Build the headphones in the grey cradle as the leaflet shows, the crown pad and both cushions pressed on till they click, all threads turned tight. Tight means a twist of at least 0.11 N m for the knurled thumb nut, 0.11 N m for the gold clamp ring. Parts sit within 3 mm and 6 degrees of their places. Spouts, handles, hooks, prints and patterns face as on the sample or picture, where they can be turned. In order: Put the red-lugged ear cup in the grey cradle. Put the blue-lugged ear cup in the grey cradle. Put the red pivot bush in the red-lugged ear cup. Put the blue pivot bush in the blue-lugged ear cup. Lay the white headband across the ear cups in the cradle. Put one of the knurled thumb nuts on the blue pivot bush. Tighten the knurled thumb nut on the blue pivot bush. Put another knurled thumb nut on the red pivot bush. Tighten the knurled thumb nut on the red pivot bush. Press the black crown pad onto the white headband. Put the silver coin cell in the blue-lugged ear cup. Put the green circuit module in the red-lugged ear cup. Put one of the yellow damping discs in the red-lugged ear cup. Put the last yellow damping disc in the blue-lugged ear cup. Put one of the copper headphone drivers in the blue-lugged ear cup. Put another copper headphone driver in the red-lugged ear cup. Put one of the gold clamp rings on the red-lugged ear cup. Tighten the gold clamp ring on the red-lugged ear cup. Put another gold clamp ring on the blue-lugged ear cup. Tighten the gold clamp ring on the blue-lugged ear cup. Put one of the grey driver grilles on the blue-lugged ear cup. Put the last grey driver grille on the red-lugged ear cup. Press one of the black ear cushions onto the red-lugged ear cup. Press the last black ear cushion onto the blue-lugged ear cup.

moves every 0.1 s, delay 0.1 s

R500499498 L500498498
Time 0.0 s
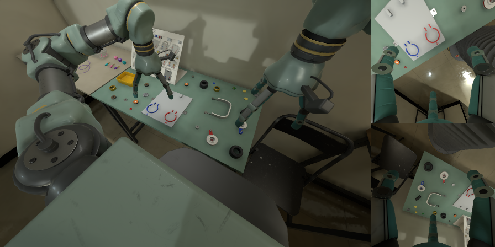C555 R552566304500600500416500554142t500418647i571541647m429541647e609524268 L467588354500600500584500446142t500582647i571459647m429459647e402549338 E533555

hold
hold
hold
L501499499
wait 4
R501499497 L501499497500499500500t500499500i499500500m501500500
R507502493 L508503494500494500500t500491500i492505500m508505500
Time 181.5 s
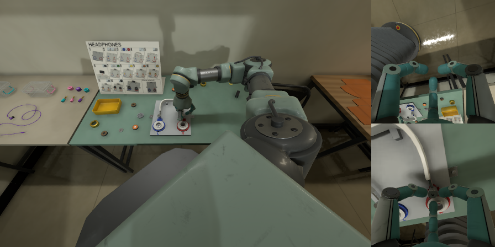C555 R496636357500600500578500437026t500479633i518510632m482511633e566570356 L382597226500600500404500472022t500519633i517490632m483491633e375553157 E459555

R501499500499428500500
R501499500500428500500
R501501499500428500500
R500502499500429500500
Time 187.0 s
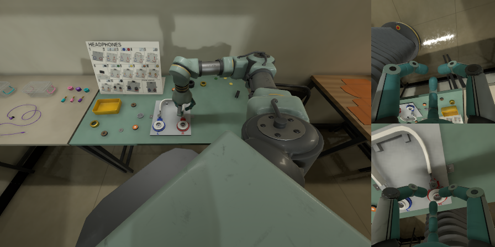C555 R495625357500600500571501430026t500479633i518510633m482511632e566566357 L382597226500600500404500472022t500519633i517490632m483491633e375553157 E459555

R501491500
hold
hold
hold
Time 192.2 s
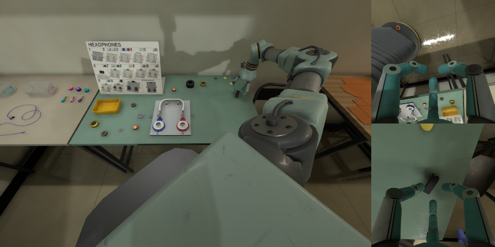C555 R587635407500600500591500459041t500471647i525514646m476514646e597556340 L382597226500600500404500472022t500519633i517490632m483491633e374553157 E459555

R500516498
R500510498
hold
hold
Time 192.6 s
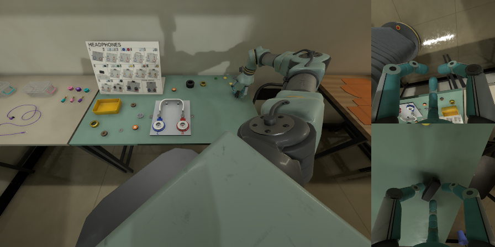C555 R587641407500600500591500459041t500471647i525514646m476514646e596559341 L382597226500600500404500472022t500519633i517490632m483491633e374553157 E459555

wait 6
Rt500506499i496498500m504498500
hold
Rt500506500i496498500m504498500
Rt500504500i496498500m504498500
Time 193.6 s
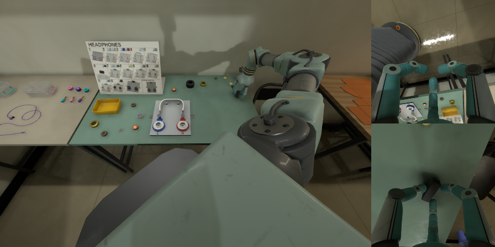C555 R587641407500600500591500459033t500476646i522513646m479512646e596559341 L382597226500600500404500472022t500519633i517490632m483491633e374553157 E459555

Rt500504500i496498500m504498500
Ri496497500m504497500
Rt500499500i496497500m500499500
Rt500499500i495497500m499500500
R500498499i495496500
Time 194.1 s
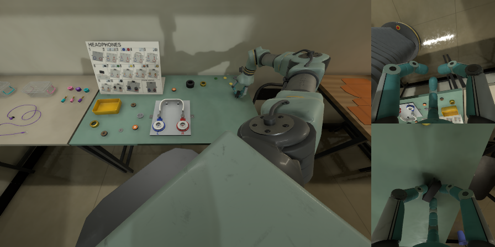C555 R587641407500600500591500459027t500478647i518511647m481511647e596559341 L382597226500600500404500472022t500519633i517490632m483491633e374553157 E459555

Ri495496500
Rt500502499i498498499m502499499
Rt500510496i490494494m511493495
Rt500517492i482489487m520488489
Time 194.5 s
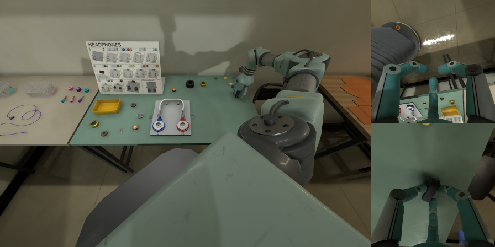C555 R587641407500600500591500459026t500477647i515509648m481511647e596559341 L382597226500600500404500472022t500519633i517490632m483491633e374553157 E459555

Rt500521490i477485484m523487486
Ri483485487m516488490
Rt500522489i491486493m508489494
Rt500521490i492485493m507488494
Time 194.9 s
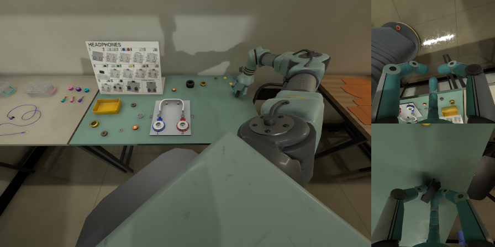C555 R587641407500600500591500459012t500479646i505508642m493508642e596559341 L382597226500600500404500472022t500519633i517490632m483491633e374553157 E459555

Ri493484493
Rt500520490i493483491m507487493
hold
R500496498i494483492m506486494
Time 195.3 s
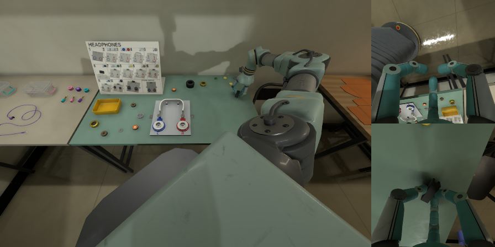C555 R587641407500600500591500459012t500479646i505508643m492508643e596559341 L382597226500600500404500472022t500519633i517490632m483491633e374553157 E459555

R500492498
R500483499t500521489i495482492
R500473499
R497461499500502500500t500522489i496482493m504486494
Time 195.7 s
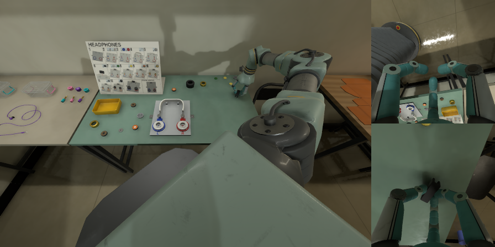C555 R587639407500600500591500459012t500478646i505508643m492507643e596558340 L382597226500600500404500472022t500519633i517490632m483491633e374553157 E459555

R494450497500506500500
R482448495500510500500i497482493m503487495
R466453492500513500500
R448467489500515500500
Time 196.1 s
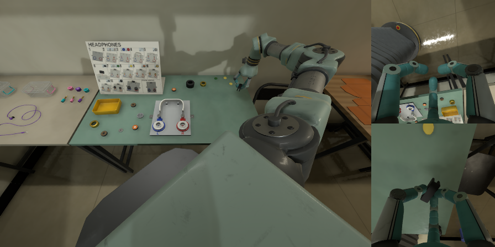C555 R585625407500600500589500454012t500478646i506507643m492507643e599554338 L382597226500600500404500472022t500519633i517490632m483491633e374553157 E459555

R435483487500517500500t500523488i498482493m502486495
R428495486500518500500
R425502485499520500500i498482494m501485495
R425503484500521500500
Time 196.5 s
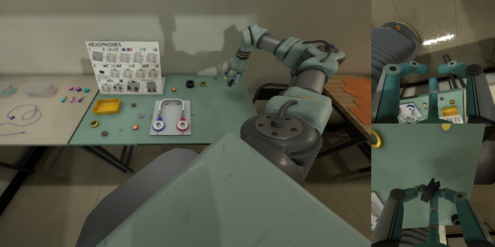C555 R566617403500600500578500438012t500478646i506507643m492507643e597554340 L382597226500600500404500472022t500519633i517490632m483491633e374553158 E459555

R425503484500522500500
R426503484500522501500
R426502484500523501500
R426502485500523501500
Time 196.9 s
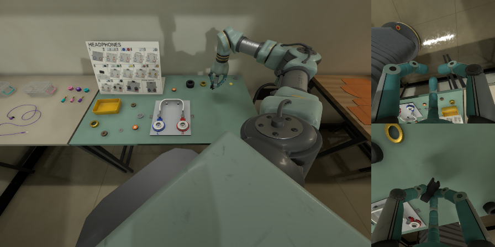C555 R540619398501600500561500420012t500478647i506507644m492506643e588558347 L382597226500600500404500472022t500519633i517490632m483491633e375553157 E459555

R425503485500523500500
R425503485500522500500
R425503484500521500500
R427503485500520500500
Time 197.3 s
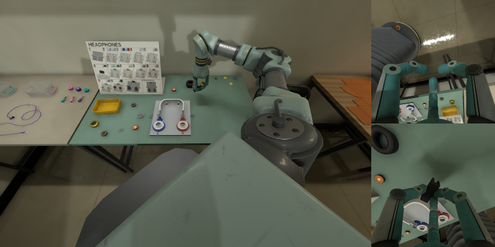C555 R515620393500600500537500407012t500478647i506507644m492506643e573564354 L382597226500600500404500472022t500519633i517490632m483491633e375553157 E459555

R429503485500519500500
R437502487500518500500t500524487i498483494m501485495
R449501489500516500500
R463500492501514501500
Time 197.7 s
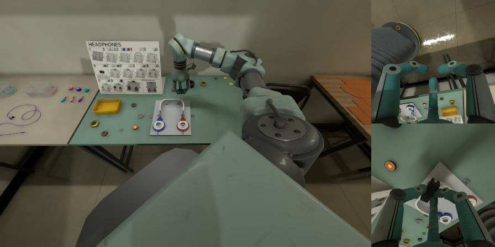C555 R490621388500600500515499401012t500478647i506507644m492506643e554569359 L382597226500600500404500472022t500519633i517490632m483491633e375553157 E459555

R475500494501510501500
R486500496501506501500
R494500498
hold
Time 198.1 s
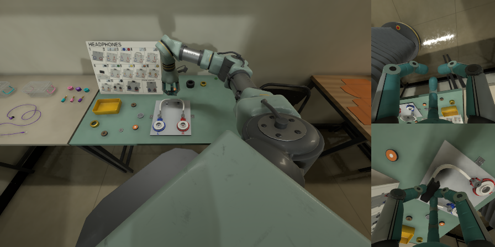C555 R480622386500600500502500400012t500478646i506507644m491506643e545570360 L383597226500600500404500472022t500519633i517490632m483491633e375553157 E459555

hold
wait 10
R502499500
hold
hold
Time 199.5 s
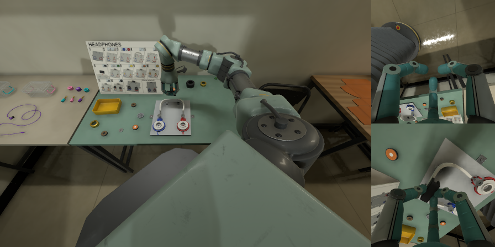C555 R479622386500600500501500400012t500478646i506507644m491506643e545571360 L382597226500600500404500472022t500519633i517490632m483491633e375553157 E459555

hold
R501507499499499499500
R502514499499497499500
R502520499
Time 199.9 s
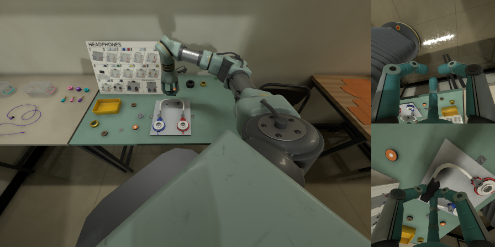C555 R479623386500600500502500400012t500478646i506507644m491506643e545571360 L382597226500600500404500472022t500519633i517490632m483491633e375553157 E459555

R502519499500497500500
R501514499
R501509499
R501505499
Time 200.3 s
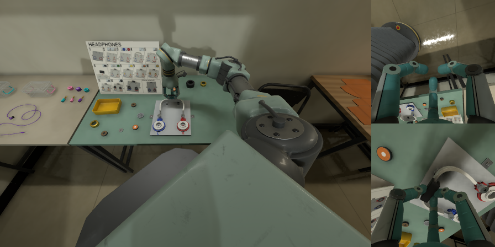C555 R480630386501600499505499400012t500478646i506507644m491506643e544574359 L382597226500600500404500472022t500519633i517490632m483491633e375553157 E459555

R501504499
R501503500
R501504500
R501506500
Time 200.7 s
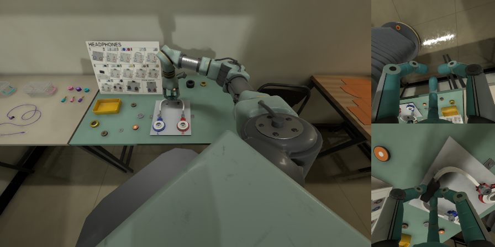C555 R480631386501600500505499400012t500478646i506507644m491506643e544575359 L382597226500600500404500472022t500519633i517490632m483491633e375553157 E459555

R501508499
R501509499
R501508499
R501505499
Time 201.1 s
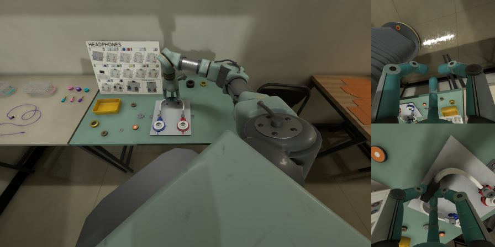C555 R480634386501600499505499400012t500478646i506507644m491506643e544577358 L382597226500600500404500472022t500519633i517490632m483491633e375553157 E459555

hold
hold
hold
R501504500t500533479i494480491m506483492
R501506499t500542468i482475478m518477480
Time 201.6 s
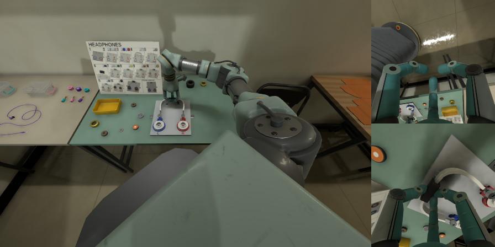C555 R480635386500600500505500400012t500478646i506507644m491506643e544577358 L382597226500600500404500472022t500519633i517490632m483491633e375553157 E459555

R501508499t500542467i481474477m519476479
R501509499t500537474i481473477
Ri483472478
R501508499
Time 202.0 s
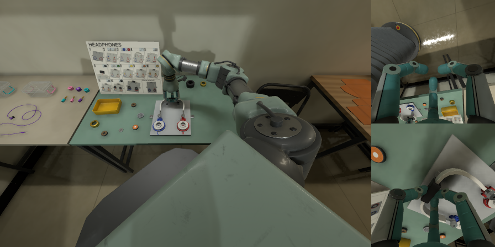C555 R479636387500600500505500400011t500480645i504508643m492508643e544578358 L382597226500600500404500472022t500519633i517490632m483491633e375553158 E459555

hold
Rt500537474i484471479m517475481
hold
Rt500534479i471478468m529480470
R501505499
R501502498
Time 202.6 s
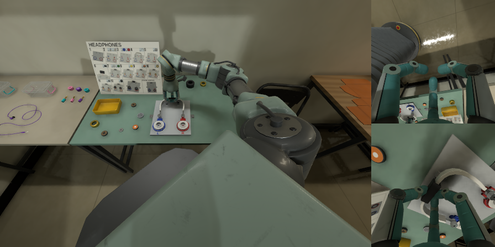C555 R479636387500600500505500400011t500480645i504509642m493508642e544578359 L382597226500600500404500472022t500519633i517490632m483491633e375553158 E459555

R501500498i472477469m528479471
R501498498
hold
R501498498
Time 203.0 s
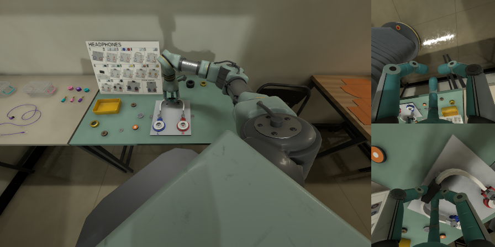C555 R479636386500600500505500400011t500480645i503509642m493509642e544578358 L382597226500600500404500472022t500519633i517490632m483491633e375553157 E459555

R501498498
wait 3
Rt500526486i477482479m523483480
Rt500509496i491493494m509494494
Rt500499500i501500500m499500500
Rt500498500i502501500m498501500
Rt500498500i502501500m498502500
Rt500497500i503502500m497502500
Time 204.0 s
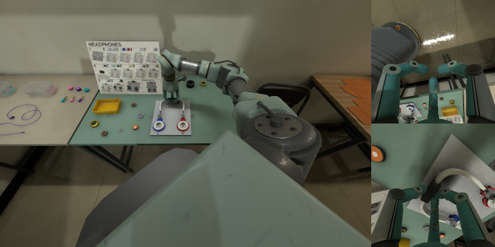C555 R479635386501600500505500400015t500477645i505510643m491509643e544577358 L382597226500600500404500472022t500519633i517490632m483491633e375553157 E459555

Rt500493500i515505502m490504502
Rt500492501i518505503m488503503
Rt500496501i514503503m489503503
Rt500501501
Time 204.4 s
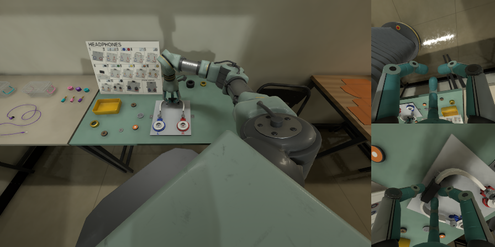C555 R480636386501600499505499400031t500471646i516514645m484512644e544577358 L382597226500600500404500472022t500519633i517490632m483491633e375553157 E459555

Ri503500501m496501501
hold
Ri501499500
hold
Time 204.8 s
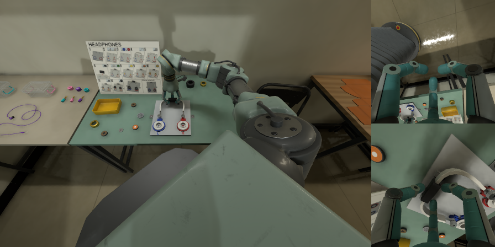C555 R479636386501600500505499400039t500472647i524514646m477514646e544577358 L382597226500600500404500472022t500519633i517490632m483491633e375553157 E459555

hold
R501491499
R501483499
R501471500
R501465500
R501466500
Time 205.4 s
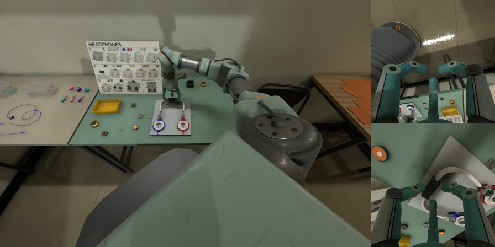C555 R479631386500600500505500400039t500472647i524514646m476514646e544575359 L382597226500600500404500472022t500519633i517490632m483491633e375553157 E459555

R501472499
R501483499
hold
hold
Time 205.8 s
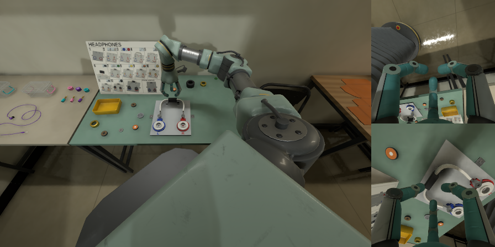C555 R479621386500600500505500400039t500472647i524514646m476514646e545569360 L382597226500600500404500472022t500519633i517490632m483491633e375553157 E459555

hold
Ri501500500m499500500
Rt500492503i507504503m493504503
Rt500475505i522513505m478513505
Rt500460503i537522503m463521503
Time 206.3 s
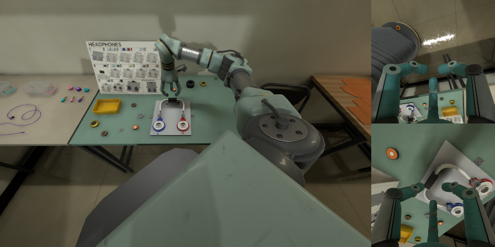C555 R480621386501600500505499400048t500468648i527516648m473516648e545569360 L382597226500600500404500472022t500519633i517490632m483491633e375553157 E459555

Rt500456497i539523497m461523497
Ri528516495m472516495
Rt500483496
hold
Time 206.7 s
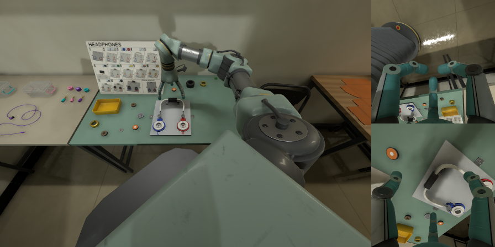C555 R480621386501600500505499400141t500421648i568539648m433539648e545569360 L382597226500600500404500472022t500519633i517490632m483491633e375553157 E459555

hold
Rt500501500
R499499499t500506500i497498500m503498500
R494499494t500513500i490494500m510494500
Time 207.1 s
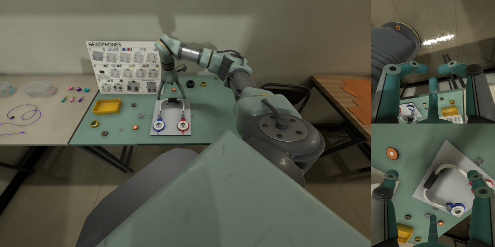C555 R480621386501600500505499400142t500418647i570541647m430541647e545569360 L382597226500600500404500472022t500519633i517490632m483491633e375553157 E459555

R485500488501499501500m510494500
R472501479501498501500t500509499i491495499m509495499
R461502471500497501500t500506499i491495499m509495499
R451502464500497500500t500506500i491495500m510494500e457501499
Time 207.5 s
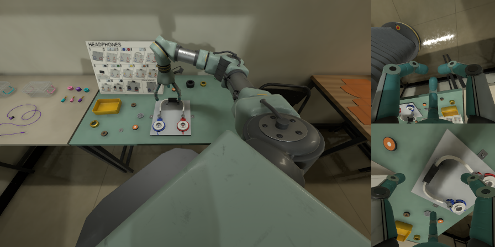C555 R473622382500600500506500400120t500431647i559534647m442534647e541570360 L382597226500600500404500472022t500519633i517490632m483491633e375553157 E459555

R445502460500497500500t500506500i490494500m510494500e450501497
R441502458500496500500t500507500i489494500m511494500e445501494
R441504457500496500500t500507500i490494500m510494500e443498492
R441503457500496500500t500508500i490494500m510494499
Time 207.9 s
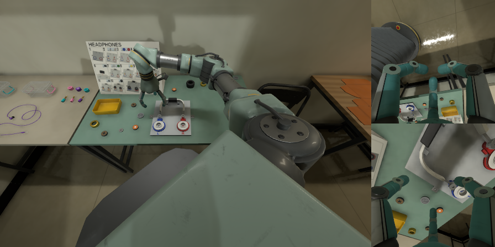C555 R455623369500600500510500401096t500439647i547527647m454527646e527571359 L383598226500600500404500472022t500519633i517490632m483491633e375553157 E459555

R442503457500497500500t500508500i490494496m510494495
R442503457500497501500t500509500i490494492m510494491
R442503458500497501500t500509500i489494488m512493487
R444503459500496501500t500511497i490494490m510494491e442494474
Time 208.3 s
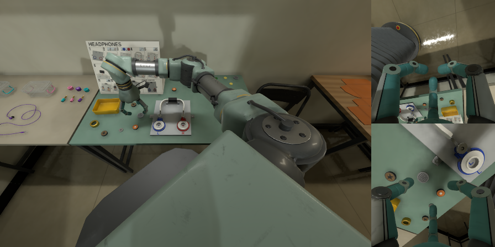C555 R434624354500600500514500401069t500450647i534519641m467519640e507570355 L383597226500600500404500472022t500519633i517490632m483491633e375553157 E459555

R447502462t500512492i490494493m510494494e445495471
R457501468500497501500t500512489i492496497m503498498e453496473
R467501475500497501500t500512489i498499499m504498499e463500476
R479501483t500510493i497499500
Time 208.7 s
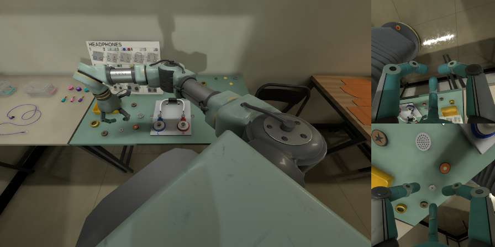C555 R417626342500600500518500402043t500465638i523513633m476514632e489569346 L383598226500600500404500472022t500519633i517490632m483491633e376553157 E459555

R486500489t500508497
Ri499500500m500500501
R498499497t500499501i492495495m508495496
Rt500494501i500499500m501499500
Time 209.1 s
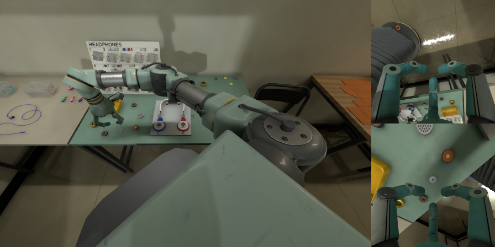C555 R412626338500600500520500402035t500474633i521513633m478513633e483569341 L383598226500600500404500472022t500519633i517490632m483491633e376553158 E459555

Rt500503499i500499500
Rt500504499i503502502m497502502
hold
hold
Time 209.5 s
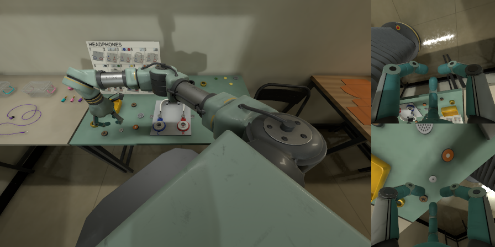C555 R411626338500600500520500402032t500475633i520512632m480512632e482569341 L383598226500600500404500472022t500519633i517490632m483491633e375553157 E459555

hold
hold
hold
R502498501
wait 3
R502504500500512500500
R502511500500524499500e497504496
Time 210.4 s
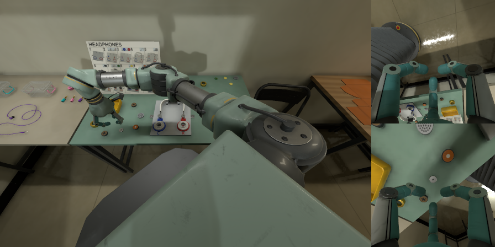C555 R411626338500600500520500402033t500475633i521512632m479512633e483569341 L383598226500600500404500472022t500519633i517490632m483491633e375553157 E459555

R501521499500538499500
R501527500500545500500e496514493
R501532499501547500500e497520491
R501533500501545500500e497517491
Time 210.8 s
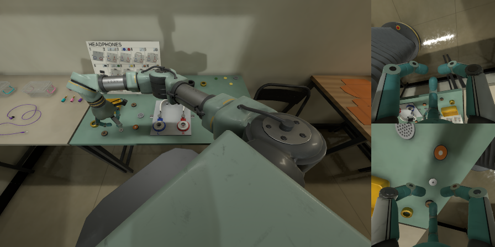C555 R411632338501600500484500401033t500475633i521512632m479512633e482572340 L383597226500600500404500472022t500519633i517490632m483491633e375553158 E459555

R501531500500536500500
R501527500500525501500
R502522500500513501500
R502517499
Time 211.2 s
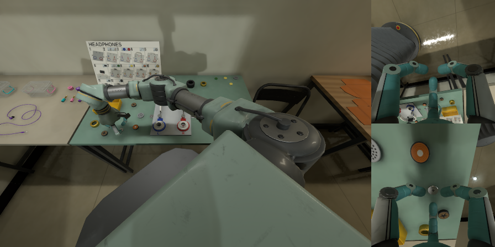C555 R411643338501600500442500419033t500475633i521512632m479512633e482578338 L383597226500600500404500472022t500519633i517490632m483491633e376553158 E459555

R502509500
hold
hold
hold
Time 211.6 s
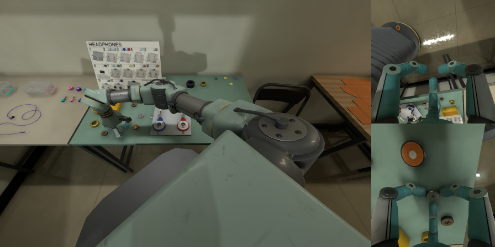C555 R411647338500600500438500421032t500475632i521512632m479512632e482580337 L383597226500600500404500472022t500519633i517490632m483491633e375553158 E459555

Rt500505500i496498500m504498500
hold
R502502499t500505500
Rt500503501i497498501m504498501
R502501499t500503501i497498501m503498501
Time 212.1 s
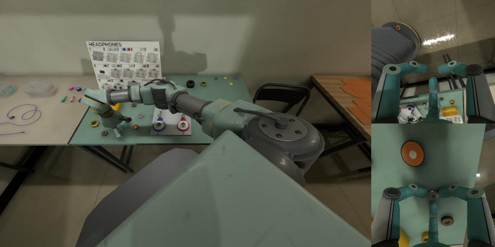C555 R411647338500600500438500421024t500480632i517510632m483510632e482580337 L383597226500600500404500472022t500519633i517490632m483491633e375553158 E459555

Ri497498501m503498501
Rt500499500i501500500m504497500
Rt500500499i499499499m501499499
Rt500502498i496498497m503498497
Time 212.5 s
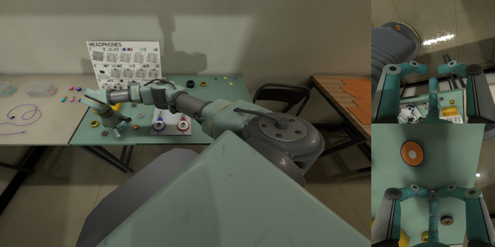C555 R411647338500600500438500421019t500482632i516509632m486508633e482580337 L383597226500600500404500472022t500519633i517490632m483491633e375553158 E459555

hold
Rt500503499
Ri496497498m503498498
Rt500503499i495497498m504498498
Rt500504499m505497498
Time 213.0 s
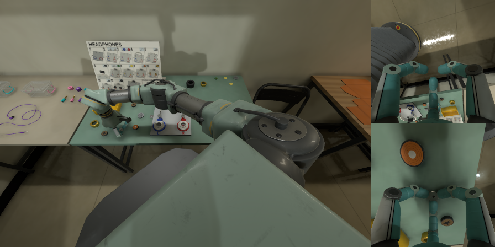C555 R411648338500600500438500421018t500482631i515509631m486508631e482581337 L383597226500600500404500472022t500519633i517490632m483491633e375553158 E459555

Rt500504498i494496497m506497497
hold
hold
R502495500
R502491500
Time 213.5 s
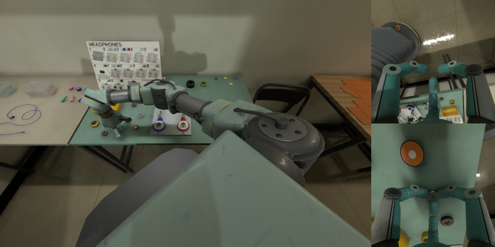C555 R411647338500600500438500421018t500483632i515509632m486508632e482581337 L383597226500600500404500472022t500519633i517490632m483491633e375553158 E459555

R502481500
R503471500
R504457500500501500500
R509449500
